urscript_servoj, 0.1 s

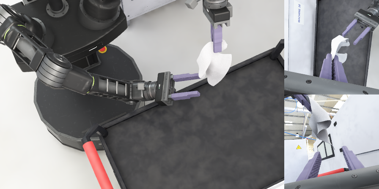R joints -19 78 15 88 139 81 -13, 548 309 1074, 47 75 47, 85 -53 0, 54. L joints 98 9 96 79 163 -73 -110, 536 373 1266, 48 -14 -87, -85 16 -50, 4. Torso joints 587. Camera 1101 -72 2539, -38 13 -92, 42 91 -5
servoj([-0.3345, 1.3675, 0.2652, 1.5379, 2.4201, 1.4077, -0.2260]) # right
rq_move(129) # right
servoj([1.7052, 0.1606, 1.6801, 1.3736, 2.8371, -1.2710, -1.9115]) # left
rq_move(246) # left
set_torso([0.587])

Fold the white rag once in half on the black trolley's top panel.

servoj([1.7062, 0.1605, 1.6812, 1.3735, 2.8373, -1.2709, -1.9123]) # left
rq_move(242) # left
